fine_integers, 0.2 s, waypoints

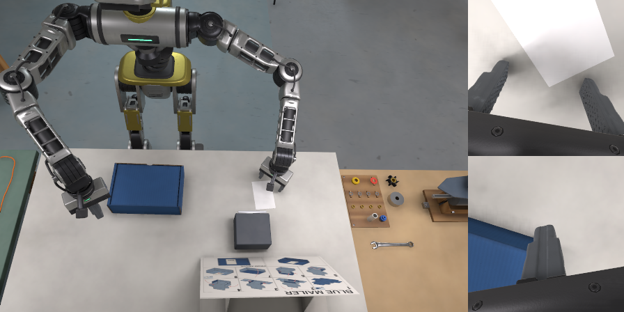R 617 -103 186, 23 13 -97, 48 -88 0, 0. L 435 468 16, 0 0 -100, -61 -79 0, 80. Base. Camera 944 202 1176, -47 10 -88, 3 100 9
61665,-10337,18602,-29570,-7504,-3879,0,43511,46806,1600,29719,-10171,-65,7950,0,0,0

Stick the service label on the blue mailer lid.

61662,-10311,18624,-29569,-7504,-3884,0,44008,46302,3100,29045,-11968,-66,3935,56,8,5
